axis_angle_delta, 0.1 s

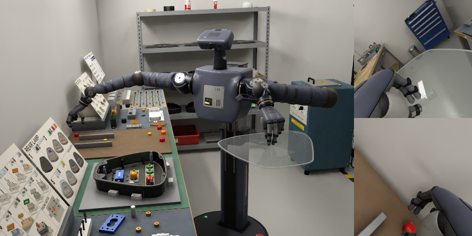R 418 -788 87, 0 1 -100, 84 -54 -1, 40, tips 15 19 124, 24 74 125, 6 74 125, -10 40 66, -22 39 59. L 429 446 234, 13 14 -98, -68 -71 -19, 7, tips 16 -36 124, 25 -58 126, 7 -58 126, -10 -43 56, -22 -42 51. Base. Camera 1667 956 734, -76 -59 -29, -60 80 -4

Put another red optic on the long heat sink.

right position: -1.0 -3.2 -0.1; rotation: -1.00 0.07 0.04 0.4; gripper: 4.0; thumb: 0.0 -0.1 0.0; index: 0.0 0.1 0.0; middle: 0.0 0.0 0.0; ring: 0.0 0.0 0.0; little: 0.0 0.0 0.0
left position: 0.0 0.0 0.2; rotation: 0.69 -0.71 0.16 0.1; gripper: 0.0; thumb: 0.1 -2.0 -0.7; index: -0.2 0.9 -0.3; middle: -0.1 1.1 -0.6; ring: 0.0 0.0 0.0; little: 0.1 0.1 0.1
base: 0.0 0.0 0.0
